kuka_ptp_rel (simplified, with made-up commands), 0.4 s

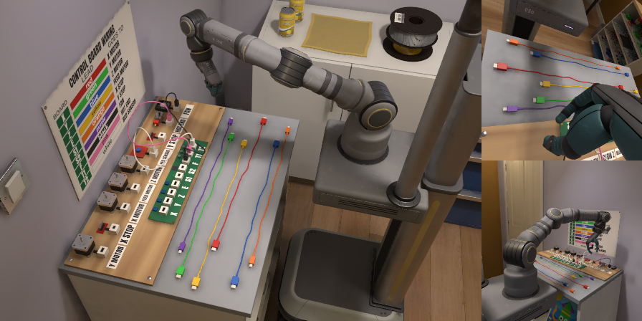R joints -21 59 -63 56 -126 -107 19, 531 -42 1018, 20 -24 -95, -68 66 -31, 12, tips 12 22 104, 12 56 105, 5 37 62. Torso joints 571. Base. Camera 164 1054 1960, 17 -66 -74, -97 -24 0

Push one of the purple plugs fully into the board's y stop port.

PTP_REL {A1 -5.86, A2 5.16, A3 -1.84, A4 1.91, A5 -10.00, A6 -0.57, A7 -5.92}
GRIP(12.0)
